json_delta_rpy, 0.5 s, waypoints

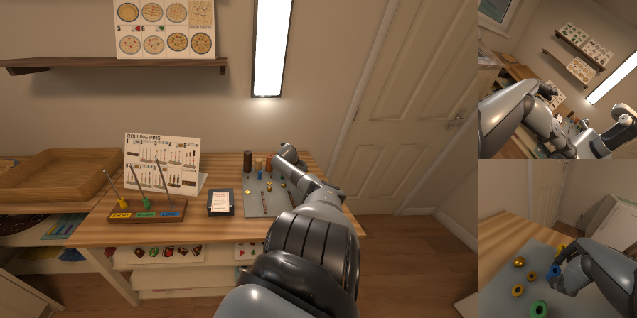R 170 -898 56, 22 -26 -94, -87 -48 -7, 5, tips 17 32 123, 25 62 125, 6 44 68, -13 40 61. L 169 294 632, -27 -93 -24, -96 28 -1, 96, tips 17 13 122, 29 -106 123, 6 -107 125, -18 -107 121. Base. Head -62 34. Camera 91 -79 662, 39 -73 -56, -88 -47 0

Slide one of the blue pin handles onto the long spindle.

{"right": {"position": {"x": 10.4, "y": 3.1, "z": 49.8}, "grip": 0.00, "thumb": {"thumb_x": 1.4, "thumb_y": 2.4, "thumb_z": -0.2}, "index": {"index_x": -0.1, "index_y": -5.7, "index_z": -1.7}, "middle": {"middle_x": 0.0, "middle_y": 1.0, "middle_z": -3.4}, "ring": {"ring_x": 0.0, "ring_y": 1.0, "ring_z": -3.3}}, "left": {"position": {"x": 0.4, "y": 1.0, "z": -0.2}, "thumb": {"thumb_x": 0.0, "thumb_y": -0.1, "thumb_z": 0.0}}, "base": {"forward": 0.0, "left": -0.1, "turn_left": 0.1}, "head": {"pan": 0.1, "tilt": 0.0}}
